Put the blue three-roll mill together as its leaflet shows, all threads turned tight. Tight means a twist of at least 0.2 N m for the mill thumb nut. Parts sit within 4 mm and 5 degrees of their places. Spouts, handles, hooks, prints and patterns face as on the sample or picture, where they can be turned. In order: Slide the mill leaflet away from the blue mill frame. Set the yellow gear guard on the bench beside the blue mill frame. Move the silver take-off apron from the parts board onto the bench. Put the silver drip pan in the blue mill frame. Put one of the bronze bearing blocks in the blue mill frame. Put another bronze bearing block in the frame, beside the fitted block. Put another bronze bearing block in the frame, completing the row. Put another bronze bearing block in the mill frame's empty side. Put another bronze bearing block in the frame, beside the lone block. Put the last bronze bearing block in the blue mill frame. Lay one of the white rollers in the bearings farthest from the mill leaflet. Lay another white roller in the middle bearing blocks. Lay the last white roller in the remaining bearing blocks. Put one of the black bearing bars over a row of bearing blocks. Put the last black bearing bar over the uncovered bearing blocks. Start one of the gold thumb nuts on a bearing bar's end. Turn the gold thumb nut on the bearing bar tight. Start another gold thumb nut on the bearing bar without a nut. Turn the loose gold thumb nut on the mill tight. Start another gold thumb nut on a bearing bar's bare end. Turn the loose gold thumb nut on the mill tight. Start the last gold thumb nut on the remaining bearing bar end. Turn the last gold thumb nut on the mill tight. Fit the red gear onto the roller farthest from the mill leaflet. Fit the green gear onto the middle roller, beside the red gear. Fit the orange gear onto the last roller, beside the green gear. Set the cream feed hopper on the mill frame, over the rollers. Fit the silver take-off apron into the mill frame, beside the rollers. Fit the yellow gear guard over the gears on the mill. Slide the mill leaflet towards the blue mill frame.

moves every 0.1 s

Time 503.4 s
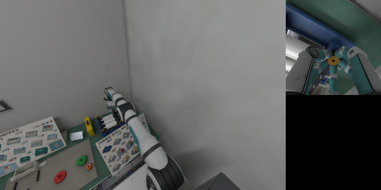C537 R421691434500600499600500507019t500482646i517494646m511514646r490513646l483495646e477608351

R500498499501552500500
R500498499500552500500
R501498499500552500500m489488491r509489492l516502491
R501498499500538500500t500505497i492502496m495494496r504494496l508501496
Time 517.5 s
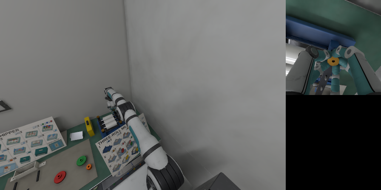C537 R421691434500600499600500494019t500483645i513489645m514510645r494517645l483500645e477607351

R501498499500519500500i491520491r498477490l519488491
R502498499500519500500m479496491r502480490
R502498499500519500500t500509496m478496491r503481490
R502498499500520500500
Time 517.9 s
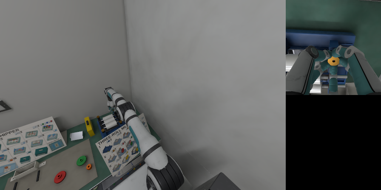C537 R421691434500600499595500468019t500483645i513489645m515510645r490514645l483500645e477607351

R502498499500520500500
R502498499500520500500
R503498498500520500500i492519492m477495489r502479489l514502492
R501498496500518500500i494511494m481497491l512513491
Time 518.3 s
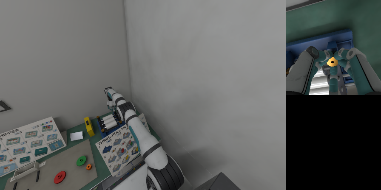C537 R421691434500600500581500442018t500484645i513496644m512509645r489517646l491484643e477607351

R500498496500511500500i494510495l508517493
hold
Rm481498492r504476488l509514493
Rr504476488
Rt500505497i496507497m488495494r507484492l509507495
Rt500502499i499503499m495499499r501494498l503504499
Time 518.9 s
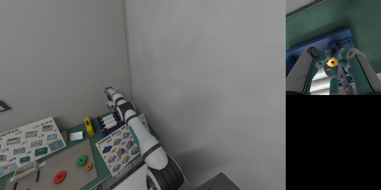C537 R421691434500600500576500435019t500485645i514496644m513509645r490519647l488487644e477607350

Rt500499500i501500500m500501500r499500500l500500499
Rl500500499
Rt500500499i500501499m499502499r498500500l500500499
Rt500500499i500501499r498501500l500500499
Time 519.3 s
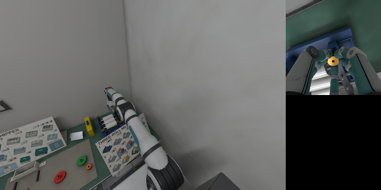C537 R421690434500600500575500434023t500483645i516494645m516510646r489520647l487486644e477607351

Rt500498500i502501499m499503500r497503500l498500500
R501500497t500493500i506499500m501508500r496504500l493501501
Rt500491501i509498500m501510500r497502500l493501502
Rt500493501i509498501m500511500r498500500l492504502
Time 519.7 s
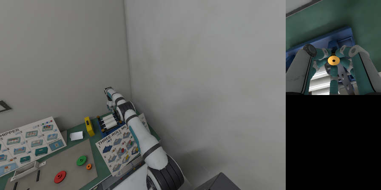C537 R421690434500600500575500434033t500477645i521493645m516517645r486523647l482487645e477607351

Ri505498501m500505501l494504502
Rt500499501i501499501l496504501
Rm499499501
hold
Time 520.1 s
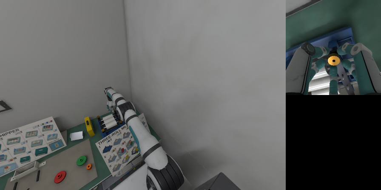C537 R421691434500600500575500434037t500473647i525492646m516521647r485522647l476491646e477607351

Rl499501500
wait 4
R502499499
hold
hold
R502498499
R501495498500501500500t500498500i502500501m501502500r499501500l498499501
R500490495500500501500t500495500i505499501m503504500r496504500l495498501
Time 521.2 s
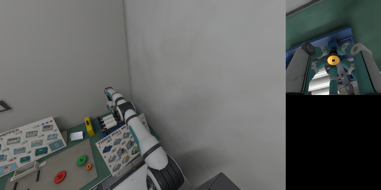C537 R421690434500600500575500434037t500473647i526492646m515521647r485522647l475492646e477606351

R497485490500497502500t500492500i508498500m505507500r495506500l492497500
R491483480500493504500t500490500i510497500m507509500r493508500l490497500
R486485469500490506500t500492500i508497500r495507500l491497500
R482489461501488507500l494498500
